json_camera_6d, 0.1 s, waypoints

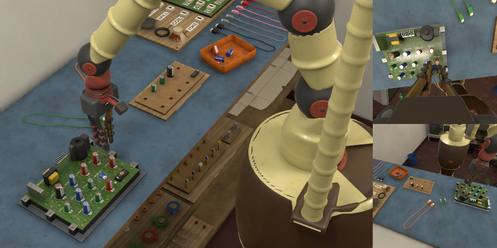R -222 42 1489, -1 71 70, 61 -55 57, 16. Camera 1961, 1 -73 -69
{"arm": {"position": [-0.222, 0.042, 1.489], "rotation": [-0.789, -0.434, 0.434, 0.614, -0.550, 0.566], "gripper": 0.016}}

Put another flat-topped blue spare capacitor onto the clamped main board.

{"arm": {"position": [-0.240, 0.092, 1.489], "rotation": [-0.830, -0.392, 0.396, 0.557, -0.572, 0.602], "gripper": 0.000}}
